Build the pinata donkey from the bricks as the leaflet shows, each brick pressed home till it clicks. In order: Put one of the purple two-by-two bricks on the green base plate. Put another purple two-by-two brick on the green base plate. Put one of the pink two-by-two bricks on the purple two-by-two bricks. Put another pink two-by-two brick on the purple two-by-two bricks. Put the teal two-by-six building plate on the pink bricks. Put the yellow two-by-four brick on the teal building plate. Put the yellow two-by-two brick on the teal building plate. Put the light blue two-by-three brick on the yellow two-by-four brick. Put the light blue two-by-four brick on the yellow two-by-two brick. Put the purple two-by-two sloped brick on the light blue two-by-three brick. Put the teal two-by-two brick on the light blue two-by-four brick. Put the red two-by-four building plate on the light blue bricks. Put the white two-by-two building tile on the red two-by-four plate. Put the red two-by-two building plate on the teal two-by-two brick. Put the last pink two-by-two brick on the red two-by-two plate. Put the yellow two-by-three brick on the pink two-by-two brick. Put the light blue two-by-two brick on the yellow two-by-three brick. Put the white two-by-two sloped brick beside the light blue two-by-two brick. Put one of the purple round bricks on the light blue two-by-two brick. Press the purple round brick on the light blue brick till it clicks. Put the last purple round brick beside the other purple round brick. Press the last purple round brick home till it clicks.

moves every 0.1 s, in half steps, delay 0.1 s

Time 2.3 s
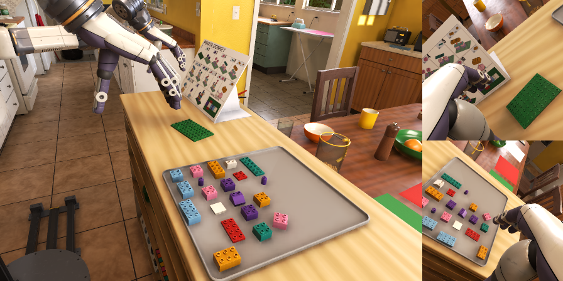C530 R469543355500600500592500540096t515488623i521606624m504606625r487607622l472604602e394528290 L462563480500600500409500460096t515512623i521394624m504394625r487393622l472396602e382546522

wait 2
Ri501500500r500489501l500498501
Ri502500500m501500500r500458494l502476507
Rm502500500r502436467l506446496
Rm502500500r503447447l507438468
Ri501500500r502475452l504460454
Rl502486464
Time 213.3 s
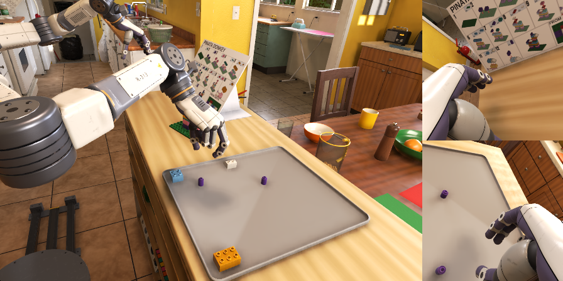C530 R499588390500600500590500456040t515520625i523575626m506574625r490540566l478539560e438546327 L425563528500600500431500428096t515512623i521394624m504394625r487393622l472396602e334546536

R524530378498542501500e461476463
R524534381500542500500e467482472
R525538382500542500500e473488477
R522546385499542498500
R521548395499542498500
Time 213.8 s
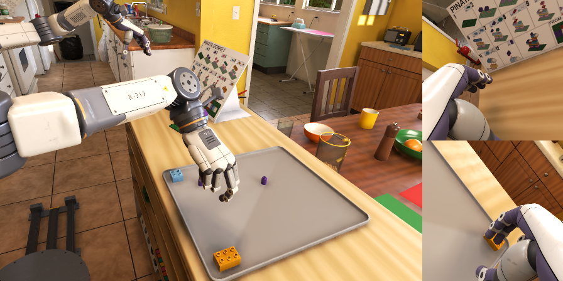C530 R505595361500600501569501428040t515520625i523575626m506574625r490540566l478539560e429541319 L424563528500600500431500428096t515512623i521394624m504394625r487393622l472396602e334546536

R517554407498542501500
R515556425498538501500
R511556452500526500500
R506548472499514498500
R501528487500506500500
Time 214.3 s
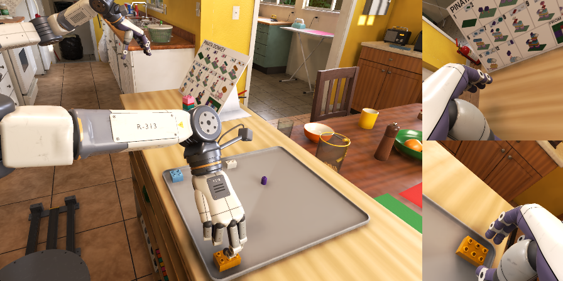C530 R509608341500600500544500410040t515520625i523575626m506574625r490540566l478539560e429540319 L425563528500600500431500428096t515512623i521394624m504394625r487393622l472396602e334546536

R501512497
R500502500
hold
hold
R500518500
R499534503
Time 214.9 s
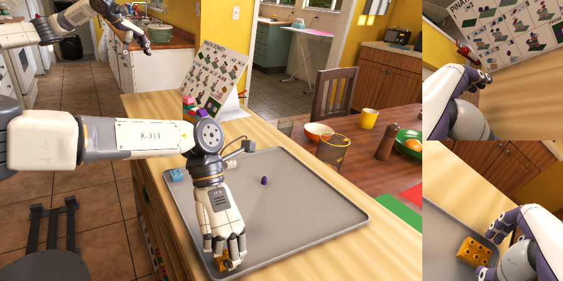C530 R509612339500600500542500409040t515520625i523575626m506574625r490540566l478539560e430541319 L425563528500600500431500428096t515512623i521394624m504394625r487393622l472396602e334546536

R499538503
R501526502
R500514500
hold
hold
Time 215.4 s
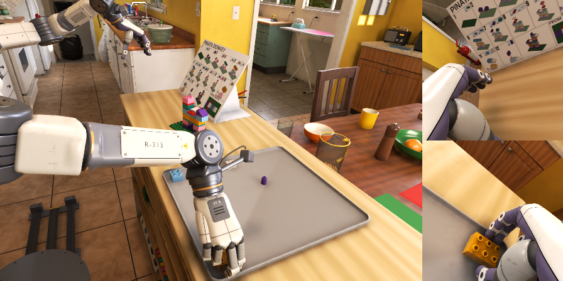C530 R509618339500600500542500409040t515520625i523575626m506574625r490540566l478539560e432542320 L425563528500600500431500428096t515512623i521394624m504394625r487393622l472396602e334546536

hold
Rt500505500i500494500m500495500
hold
Rt500505500i500494500m500495500
Rt500505500i500494500m500495500
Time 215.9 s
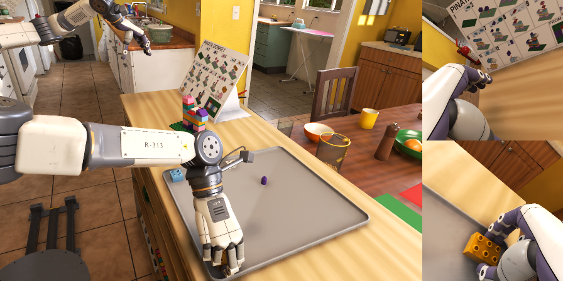C530 R509618340500600500542500409032t515523625i523570626m506570625r490540566l478539560e432542320 L425563528500600500431500428096t515512623i521394624m504394625r487393622l472396602e334546536

Rt500502500i500493500m500495500
Rt500501500i500498500m500499500
Rt500507498i500497499m500498499l501500499
Rt501514497i499495498m500497498r500500497l501500497
Rt502517496i499493498m499494498
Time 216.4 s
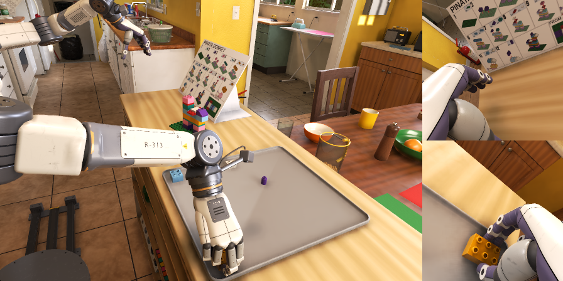C530 R509618340500600500542500409029t515524625i524567626m507568626r490540566l479539559e432542320 L425563528500600500431500428096t515512623i521394624m504394625r487393622l472396602e334546536

Rr500500497
Ri499491497m499492497r500500497l501500497
hold
R500496500m500493498r500500497
R500480500i499492498r500500497l500500498
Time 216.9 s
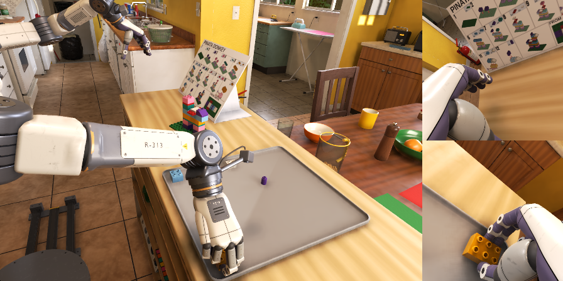C530 R509618340500600500542500409027t515525625i524567625m506567625r490540561l479539555e432542320 L425563528500600500431500428096t515512623i521394624m504394625r487393622l472396602e334546536

R500458500500498500500
R498436511500494500500
R495422525500486500500t501516496r500501498l500501498
R490422550500474500500
R486430569499466498500
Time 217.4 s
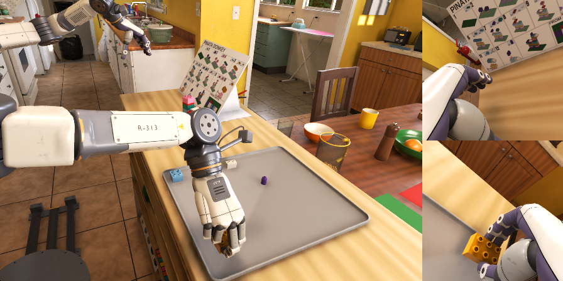C530 R509606343500600500547500412027t515525625i524567625m506567625r490540558l479540552e429540319 L424563528500600500431500428096t515512623i521394624m504394625r487393622l472396602e334546536

R482442592500460500500r499501499l500501499
R480450603500458500500
R480456610500458500500
R478460611500460500500r500502499l500501500
R478464615500460500500
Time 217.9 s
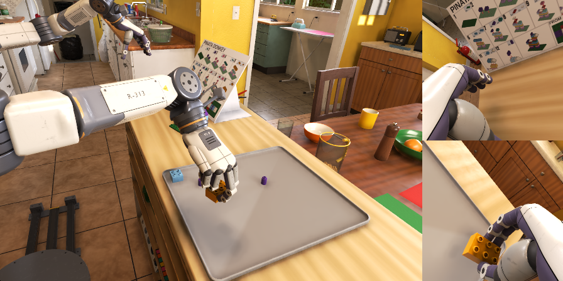C530 R504593365501600500573499432027t515525625i524567625m506567625r490541557l478541551e430540319 L424563528500600500431500428096t515512623i521394624m504394625r487393622l472396602e334546536

R478468615500460500500
R477470617500460500500
R478472618501462502500
R478476618501462502500
R478478618500462500500
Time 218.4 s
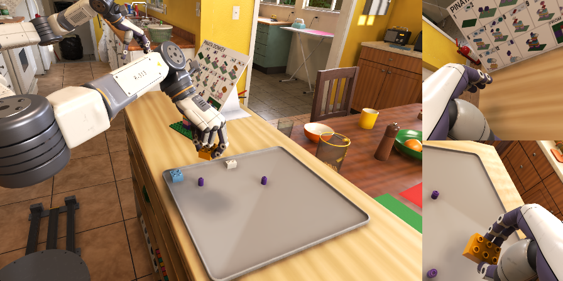C530 R499585392500600500591500458027t515525625i524567625m506567625r490543556l478542551e438546327 L424563528500600500431500428096t515512623i521394624m504394625r487393622l472396602e334546536

R475480618502462499500
R477480617502464499500e546524568
R476482619500462500500e543518572
R477484621500462500500
R477486621500462500500
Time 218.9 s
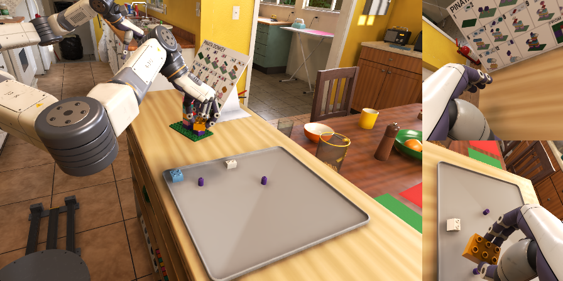C530 R493580420501600500599499488027t515525625i524567625m506567625r490543556l478542551e449553342 L425563528500600500431500428096t515512623i521394624m504394625r487393622l472396602e335546536

R476488619503462501500
R476488619502462499500
R476490619502460499500
R476492622500460500500
R476494619500460500500
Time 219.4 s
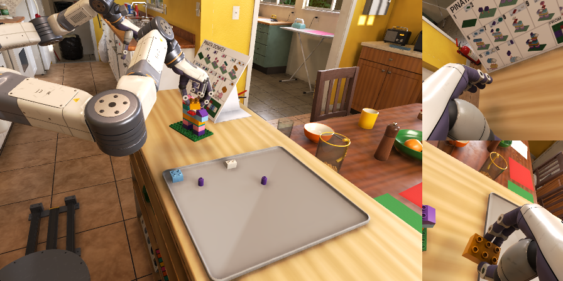C530 R488578448501600500598499520027t515525625i524567625m506567625r490543556l478542551e457557363 L425563528500600500431500428096t515512623i521394624m504394625r487393622l472396602e334546536

R478496618500460500500
R479500613502458499500e507500575
R478504608503458501500
R480508600502458499500
R481516587500460500500
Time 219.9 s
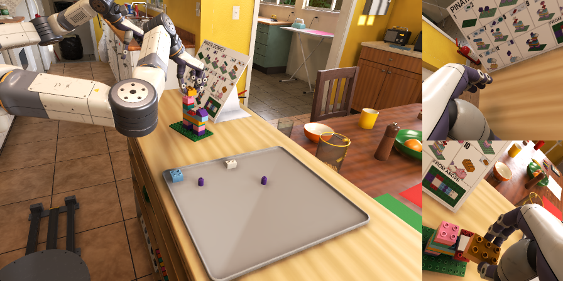C530 R482577476500600501586499551027t515525625i524567625m506567625r490543556l478542551e460558383 L425563528500600500431500428096t515512623i521394624m504394625r487393622l472396602e334546536

R485522575502462499500
R492526549503474501500
R495526525
R497518507500496500500
hold
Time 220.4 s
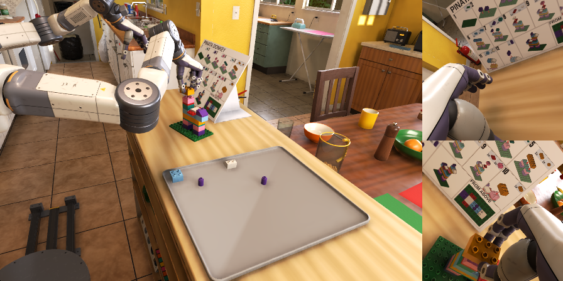C530 R480583489500600501573499568027t515525625i524567625m506567625r490543556l478542551e459561392 L425563528500600500431500428096t515512623i521394624m504394625r487393622l472396602e334546536

hold
hold
R503504501504502502500
R504508499504504502500
R504512499504504502500
R502512499
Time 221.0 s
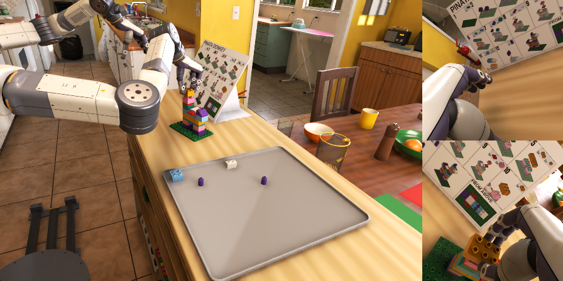C530 R480584489500600502573499568027t515525625i524567625m506567625r490543556l478542551e459562392 L424563528500600500431500428096t515512623i521394624m504394625r487393622l472396602e334546536

hold
hold
hold
R498504501
R497504502499502498500
hold
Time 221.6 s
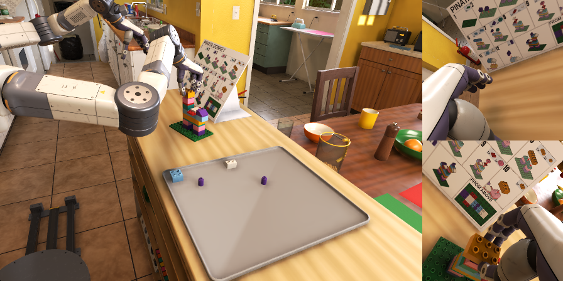C530 R480585489499600503574498567027t515525624i524567625m506567625r490543556l478542551e459562391 L424563528500600500431500428096t515512623i521394624m504394625r487393622l472396602e334546536

R497504499
R500504500
R502504499
R503502501
hold
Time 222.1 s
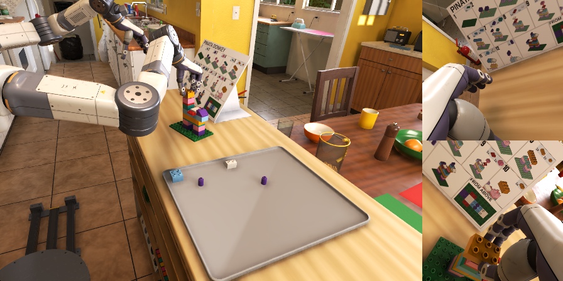C530 R480585489500600503574498567027t515525624i524567625m506567625r490543556l478542551e459562391 L424563528500600500431500428096t515512623i521394624m504394625r487393622l472396602e334546536

R501502502
R499502503
hold
R500502500t503516496m500492497
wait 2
R500510500t504526491i498486496m499488495r500500501
R500516500t506540483i497479493m499481491
R500522500t506543479i497477492m499479490
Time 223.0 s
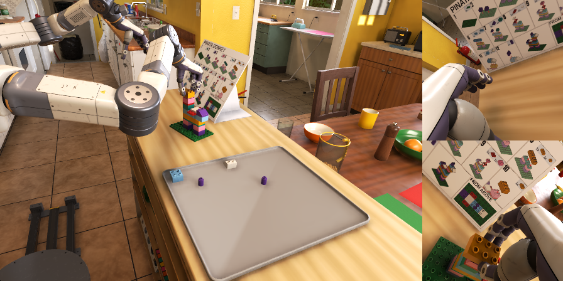C530 R480585489500600503574498567026t515526624i524567625m506567625r490543556l478542551e459563392 L424563528500600500431500428096t515512623i521394624m504394625r487393622l472396602e334546536

R500526500t506543479r500500499
hold
hold
R501512502
R501504502
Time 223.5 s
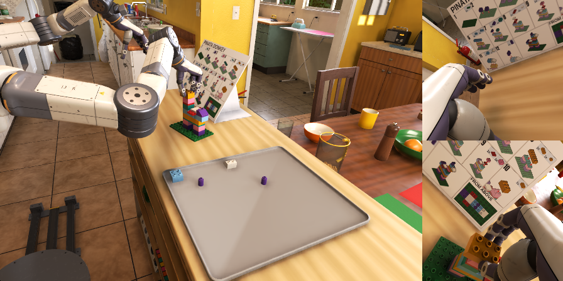C530 R480586489501600504574497567025t515527624i524567626m507567625r490543556l478542551e459563391 L424562528500600500431500428096t515512623i521394624m504394625r487393622l472396602e334546536

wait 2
R500504500
hold
Ri496476491
Rt503523493i498488497m499489496
R500500500t501500500i501500500m500499500
Rt500498500i501502500m500502500
